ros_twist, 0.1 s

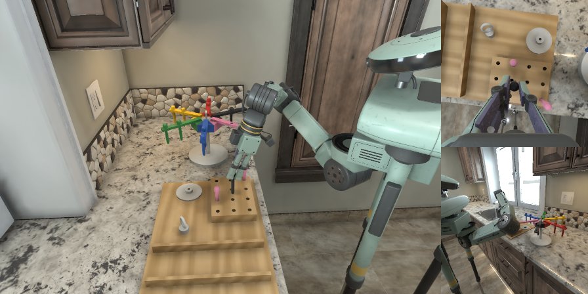R 508 251 144, 22 21 -95, 69 -73 0, 16. Base. Camera 146 832 654, 49 -70 -52, -82 -57 -2

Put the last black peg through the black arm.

twist: {linear: {x: 0.085, y: -0.124, z: 0.127}, angular: {x: 0.00, y: 0.00, z: 0.00}}
gripper: {position: 0.012}
cmd_vel: {linear: {x: 0.000, y: 0.000}, angular: {z: 0.00}}
